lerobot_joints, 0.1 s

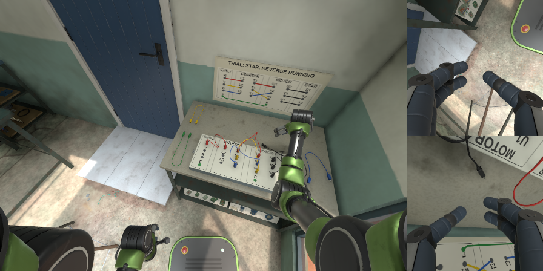R joints 21 27 80 -17 -75 -114, 674 -434 936, 33 22 -92, -20 97 16, 24, tips 0 -21 146, 12 20 147, -12 20 147. L joints -3 -48 130 4 -95 13, 192 224 805, 43 6 -90, -89 -16 -44, 21, tips 0 20 145, 12 -19 147, -12 -19 147. Torso joints 663. Base. Head 0 53. Camera 105 6 1661, 60 0 -80, 0 -100 0
{"right_j1.pos": 21.4, "right_j2.pos": 27.1, "right_j3.pos": 79.7, "right_j4.pos": -16.7, "right_j5.pos": -74.8, "right_j6.pos": -114.0, "right_grip.pos": 19, "right_thumb_x.pos": 0.0, "right_thumb_y.pos": -21.1, "right_thumb_z.pos": 145.6, "right_index_x.pos": 11.5, "right_index_y.pos": 19.9, "right_index_z.pos": 147.0, "right_middle_x.pos": -11.5, "right_middle_y.pos": 19.9, "right_middle_z.pos": 146.7, "left_j1.pos": -2.9, "left_j2.pos": -48.3, "left_j3.pos": 129.5, "left_j4.pos": 3.5, "left_j5.pos": -94.9, "left_j6.pos": 12.6, "left_grip.pos": 17, "left_thumb_x.pos": 0.0, "left_thumb_y.pos": 19.6, "left_thumb_z.pos": 145.0, "left_index_x.pos": 11.5, "left_index_y.pos": -18.6, "left_index_z.pos": 147.0, "left_middle_x.pos": -11.5, "left_middle_y.pos": -19.0, "left_middle_z.pos": 146.8, "t1.pos": 662.6, "forward.pos": 0.0, "left.pos": 0.0, "turn_left.pos": 0.0, "pan.pos": 0.0, "tilt.pos": 52.7}

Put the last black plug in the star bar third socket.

{"right_j1.pos": 21.8, "right_j2.pos": 27.4, "right_j3.pos": 79.0, "right_j4.pos": -16.5, "right_j5.pos": -74.4, "right_j6.pos": -114.2, "right_grip.pos": 19, "right_thumb_x.pos": 0.0, "right_thumb_y.pos": -21.8, "right_thumb_z.pos": 145.7, "right_index_x.pos": 11.5, "right_index_y.pos": 19.8, "right_index_z.pos": 147.0, "right_middle_x.pos": -11.5, "right_middle_y.pos": 19.8, "right_middle_z.pos": 146.8, "left_j1.pos": -4.7, "left_j2.pos": -48.1, "left_j3.pos": 129.6, "left_j4.pos": 3.8, "left_j5.pos": -95.0, "left_j6.pos": 14.3, "left_grip.pos": 17, "left_thumb_x.pos": 0.0, "left_thumb_y.pos": 19.7, "left_thumb_z.pos": 144.9, "left_index_x.pos": 11.5, "left_index_y.pos": -18.5, "left_index_z.pos": 147.0, "left_middle_x.pos": -11.5, "left_middle_y.pos": -19.9, "left_middle_z.pos": 146.9, "t1.pos": 662.6, "forward.pos": -4.7, "left.pos": 32.0, "turn_left.pos": 0.0, "pan.pos": 0.0, "tilt.pos": 52.7}
